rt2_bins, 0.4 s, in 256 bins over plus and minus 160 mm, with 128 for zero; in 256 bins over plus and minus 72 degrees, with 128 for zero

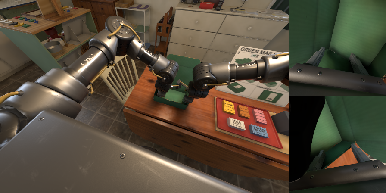R 566 -108 810, 54 -4 -84, 83 -17 53, 80. L 570 54 786, 52 2 -85, -85 -4 -52, 77. Base. Head 20 55. Camera 114 26 1318, 55 20 -81, 34 -94 0

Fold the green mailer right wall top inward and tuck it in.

0 128 128 116 128 128 128 69 128 128 128 128 128 128 67 128 128 128 128 128
